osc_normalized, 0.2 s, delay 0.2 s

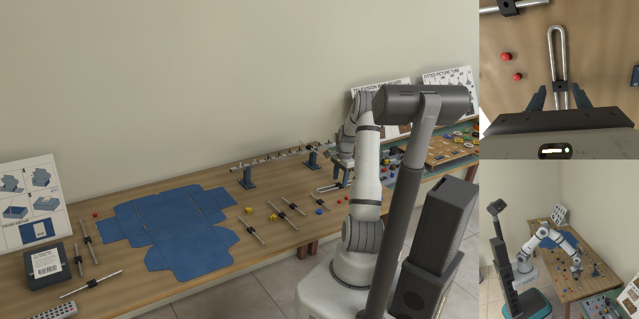R 373 -425 36, 1 0 -100, 92 -38 1, 52. Base. Camera -331 1009 1003, 58 -65 -49, -73 -68 2

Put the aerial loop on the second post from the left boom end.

[0.002, 0.001, -0.009, 0.004, 0.003, -0.014, 0.06, 0.000, 0.000, 0.000]
